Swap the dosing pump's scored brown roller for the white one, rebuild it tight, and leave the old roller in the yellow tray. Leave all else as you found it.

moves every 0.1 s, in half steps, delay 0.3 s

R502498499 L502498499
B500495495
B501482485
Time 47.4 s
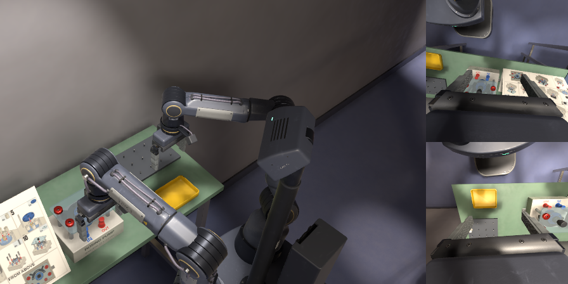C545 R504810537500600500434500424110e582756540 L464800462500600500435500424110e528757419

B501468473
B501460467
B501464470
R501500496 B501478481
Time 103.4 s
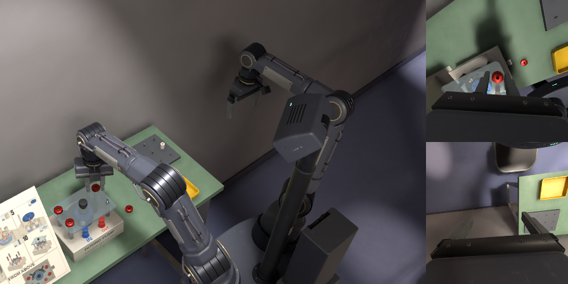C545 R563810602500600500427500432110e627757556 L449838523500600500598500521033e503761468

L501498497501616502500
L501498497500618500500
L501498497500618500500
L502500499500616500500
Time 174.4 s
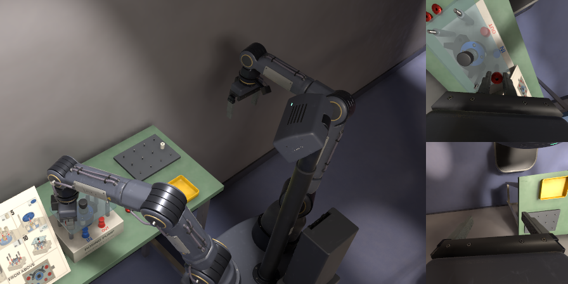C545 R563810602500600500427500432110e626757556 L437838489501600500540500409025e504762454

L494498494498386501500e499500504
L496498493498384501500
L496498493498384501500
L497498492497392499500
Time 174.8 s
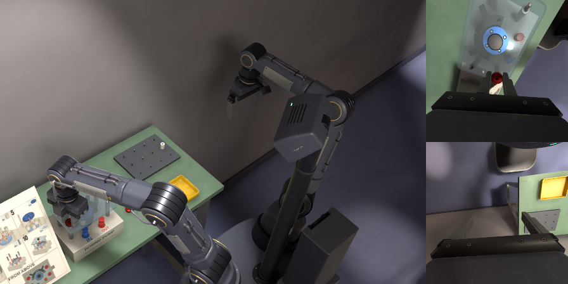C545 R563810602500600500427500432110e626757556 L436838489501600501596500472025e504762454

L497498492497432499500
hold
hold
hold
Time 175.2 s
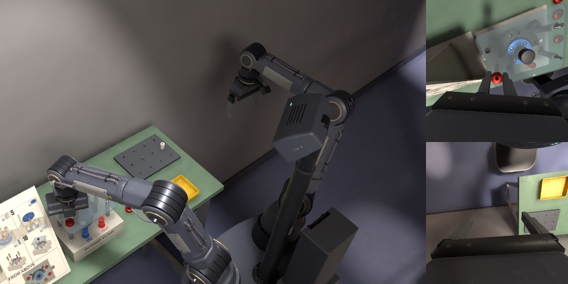C545 R563810602500600500427500432110e626757556 L436838489500600500586500551025e505761456

L500498494498500501510
L500498494500500500508
hold
hold
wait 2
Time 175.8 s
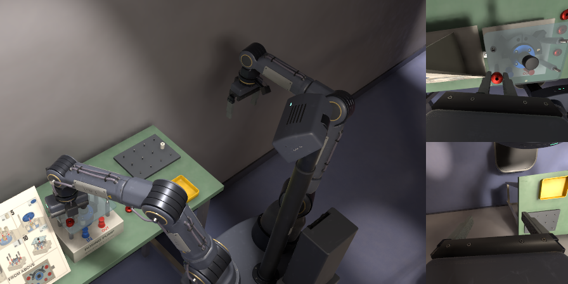C545 R563810602500600500427500432110e627757556 L436838489500600500584500555030e505761455

L502500499498526501500
L502498499500574500500
L502498499500606500500
L502498499501614502500
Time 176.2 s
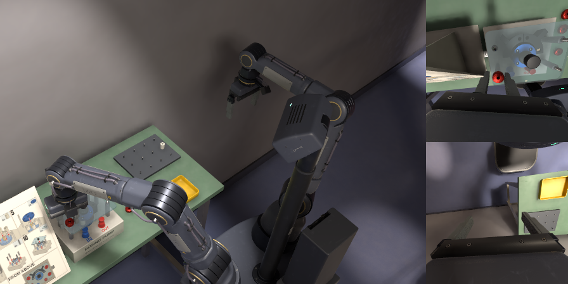C545 R563810602500600500427500432110e626757556 L435838488500600500585500552033e505761456

L502498499501614502500
L502498499500616500500
L502498499500616500500
L501500497500618500500
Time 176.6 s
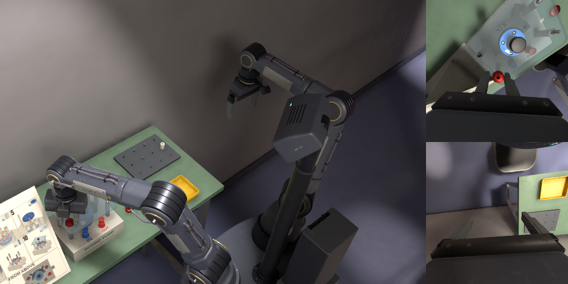C545 R563810602500600500427500432110e626757556 L435838488500600500599500489033e504761455

L501500497500614500500
L502498499500614500500
L502498499500616500500
L502498499500616500500
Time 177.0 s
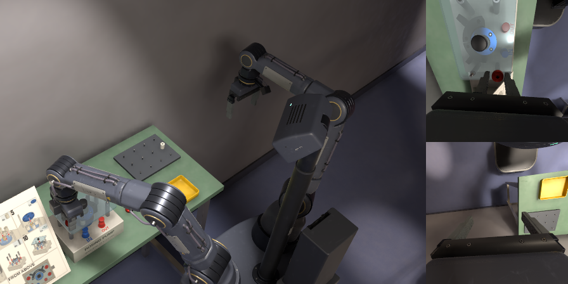C545 R563810602500600500427500432110e626757556 L435838488500600500545500411033e504762453

L502498499500614500500
L502498499500618500500
L504498499500616500500
L502498499500616500500
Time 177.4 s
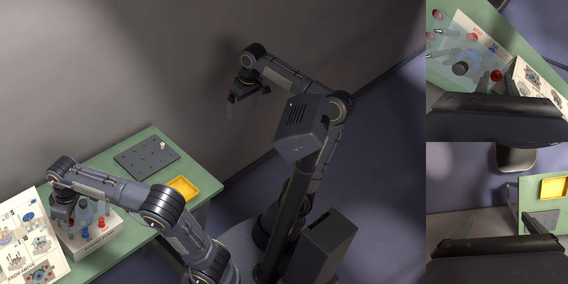C545 R563810602500600500427500432110e626757556 L435838488500600500461500408033e503762453

L502498499501618502500
L502500499501616502500
L502498499500614500500
L502498499500616500500
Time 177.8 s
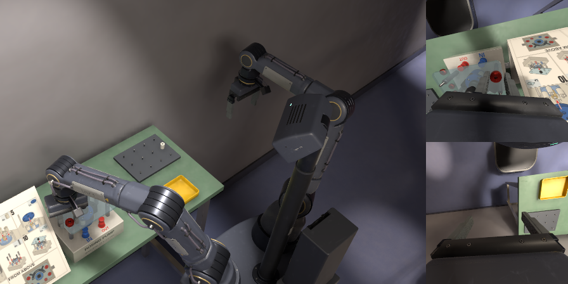C545 R563810602500600500427500432110e626757556 L435838488500600500404500472033e503763452

L501498497500614500500e494504489
L502498499500614500500
L502500499500616500500
L502498499501618502500
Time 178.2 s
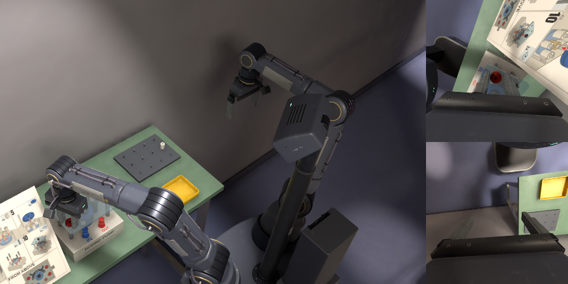C545 R563810602500600500427500432110e626757556 L435838488500600500417500556033e502763450

L502498499501590502468
L502498499500542500500
hold
hold
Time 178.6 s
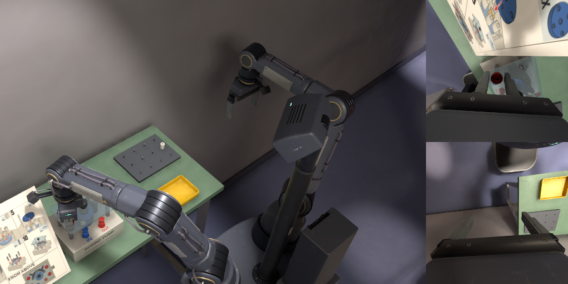C545 R563810602500600500427500432110e626757556 L435838488500600500489500599033e502764449

hold
L503498497
L503498497500472500500
L503498497500426500500
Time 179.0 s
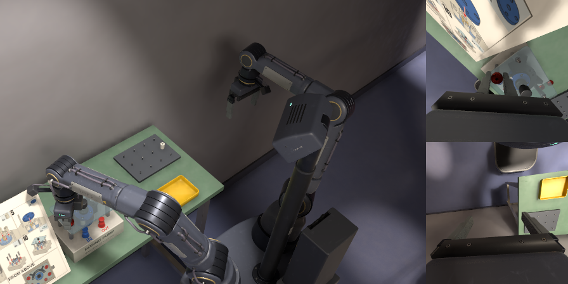C545 R563810602500600500427500432110e627757556 L435838488500600500499500600025e501764449

L504498499500394500500
L504498499500384500500
L502498499500386500500
L503498501500382500500
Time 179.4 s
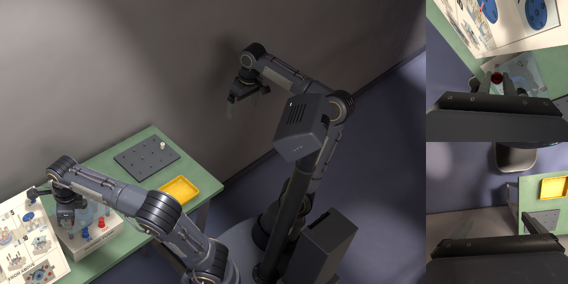C545 R563810602500600500427500432110e627757556 L435838488500600500463500593025e502763450

L501498502500382500500
L501498502500384500500
L499498503500384500500
L497498503500384500500
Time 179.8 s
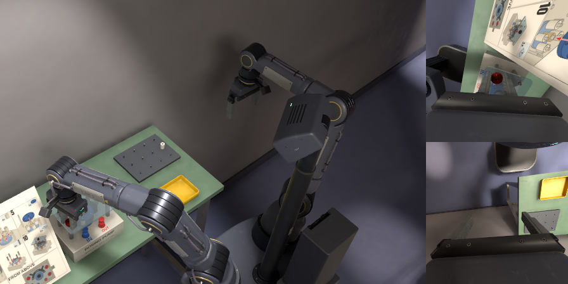C545 R563810602500600500427500432110e626757556 L436838488500600500405500532025e503763451

L496498501500384500500
L494498502501384502500
L494498502501382502500
L492498501501380502500
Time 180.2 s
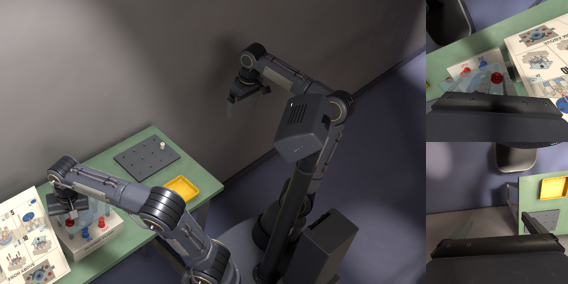C545 R563810602500600500427500432110e626757556 L436838488501600499415500448025e503762452

L492498501501382502500
L491498499499386503500
L490498497499384503500
L490498497499382503500
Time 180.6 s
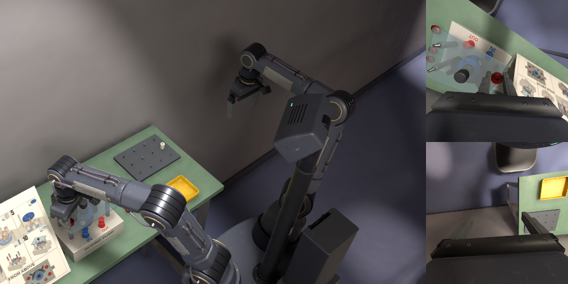C545 R563810602500600500427500432110e626757556 L437838488502600500487500401025e504762453

L492498494499382503500
L492498494497382503500
L494498494497384503500e500500500
L494498494498386501500
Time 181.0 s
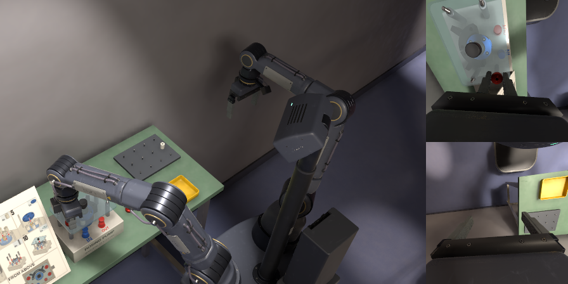C545 R563810602500600500427500432110e626757556 L437838489502600501568499426025e504761455

L495498491498382501500
L497498492498384501500
L497498492498410501500
L499498492498458501500
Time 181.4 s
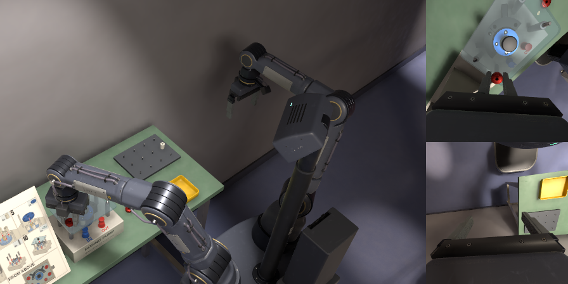C545 R563810602500600500427500432110e626757556 L436838489501600501600499505025e504761455

hold
hold
L499498492498500501510
L499498492498500501507
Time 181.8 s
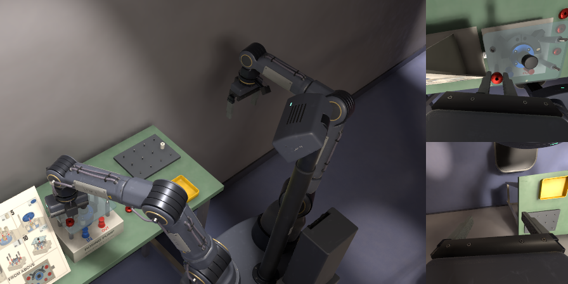C545 R563810602500600500427500432110e627757556 L436838489500600501584499554025e505761455

hold
hold
hold
hold
L502498499498510501500
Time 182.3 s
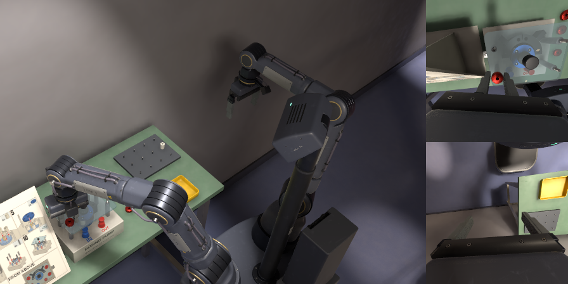C545 R563810602500600500427500432110e627757556 L436838488500600501584500555034e505761455

L502498499500550500500
L502500499500592500500
L502500499500612500500
L502498499500614500500
